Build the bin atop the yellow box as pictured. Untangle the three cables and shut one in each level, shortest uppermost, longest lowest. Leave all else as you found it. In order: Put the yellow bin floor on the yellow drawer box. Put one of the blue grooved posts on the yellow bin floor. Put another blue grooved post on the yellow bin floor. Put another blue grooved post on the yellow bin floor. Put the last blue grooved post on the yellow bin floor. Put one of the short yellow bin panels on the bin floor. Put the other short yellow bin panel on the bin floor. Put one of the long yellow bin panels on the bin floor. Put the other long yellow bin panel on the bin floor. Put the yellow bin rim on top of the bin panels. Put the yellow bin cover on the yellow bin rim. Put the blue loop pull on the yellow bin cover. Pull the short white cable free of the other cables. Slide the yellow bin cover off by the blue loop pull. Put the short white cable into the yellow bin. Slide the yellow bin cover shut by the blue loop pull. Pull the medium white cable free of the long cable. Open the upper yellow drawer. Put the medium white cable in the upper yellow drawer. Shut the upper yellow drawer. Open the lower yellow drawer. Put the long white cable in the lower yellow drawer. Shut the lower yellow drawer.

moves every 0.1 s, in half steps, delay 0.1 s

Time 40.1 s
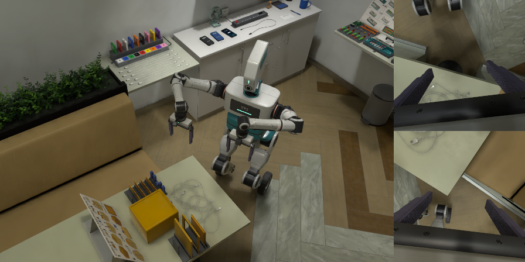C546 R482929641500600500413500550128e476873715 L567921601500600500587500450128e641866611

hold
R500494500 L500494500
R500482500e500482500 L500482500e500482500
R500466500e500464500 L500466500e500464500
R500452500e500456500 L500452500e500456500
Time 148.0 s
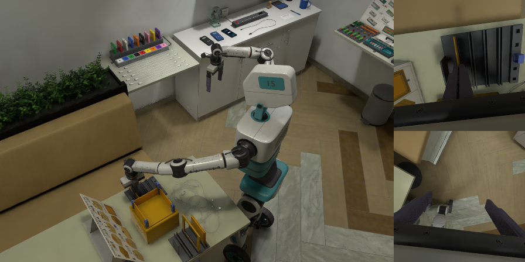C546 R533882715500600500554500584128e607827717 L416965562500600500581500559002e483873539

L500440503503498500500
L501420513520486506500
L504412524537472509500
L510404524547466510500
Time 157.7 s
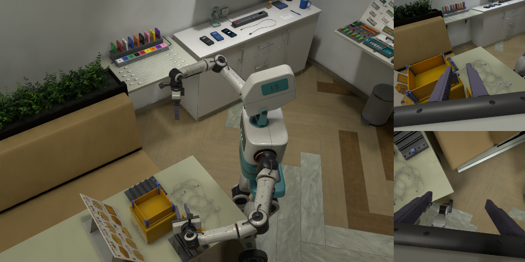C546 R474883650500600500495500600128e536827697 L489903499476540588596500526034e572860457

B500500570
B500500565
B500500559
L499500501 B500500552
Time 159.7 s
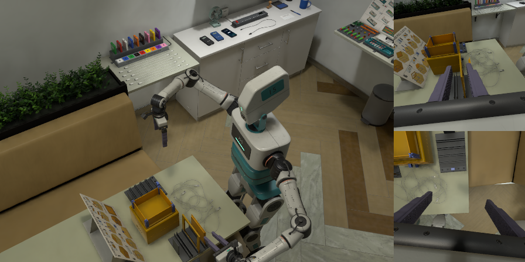C546 R455883600500600500461500592128e495827663 L520903463447540575582500558034e617860452

R500508500e500506500 L500508500e500508500
R500522500e500522500 L500522500e500522500
R500536500e500538500 L500538500e500536500
R500548500e499546501 L500548500e500544500
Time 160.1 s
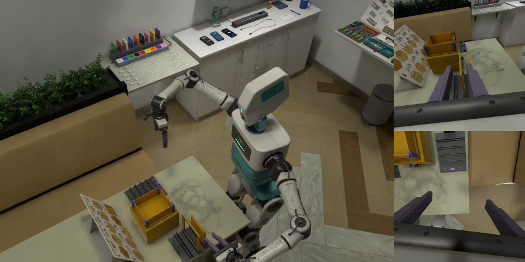C546 R455886600500600500461500592128e495829663 L520907463447541575582500558034e617862452

R500552500e499546501 L500552500e497544500
R500548500e499544501 L500548500e497542500
R500542500e500540500 L500540500e500540500
R500538500e500538500 L500538500e500540500
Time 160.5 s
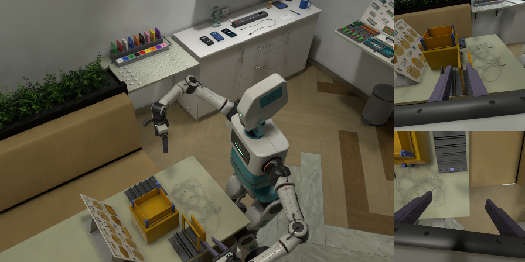C546 R455897600500600500461500592128e495839663 L520917463447540575582500558034e617871452

R500536500e501538499 L500536500e500538500
R500528500e503536497 L500528500e503538500
Le503524500
hold
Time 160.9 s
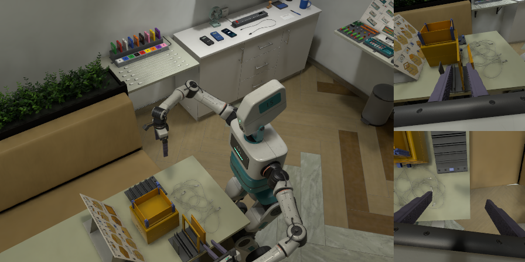C546 R455904600500600500461500592128e495847663 L520924463447540575582500558034e617880452

hold
hold
hold
L492540503500502500500
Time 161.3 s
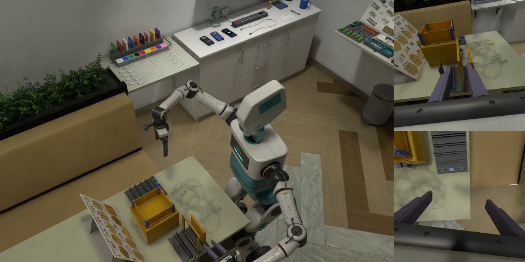C546 R455903600500600500461500592128e495848663 L520924463447540575582500558034e618881452

L486574506
L490558504500502500500
hold
hold
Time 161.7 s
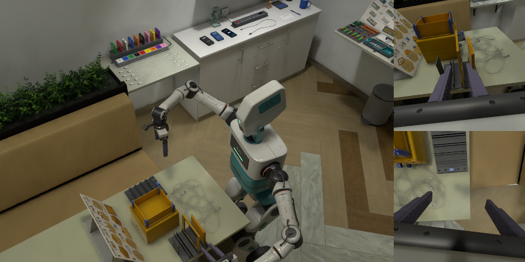C546 R455903600500600500461500592128e495848663 L518934464449540576583500556034e613883452

hold
L491530511517500511500
L484558524534500523500
L481572527541500527500
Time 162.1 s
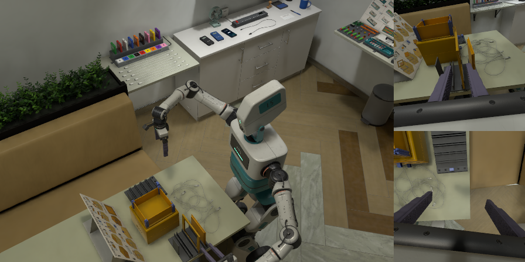C546 R455903600500600500461500592128e495848663 L517938466447531579583500556034e611885452

L480564528538498527500
L477546534528498520500
L476526538516500510500
L477510534507500504500
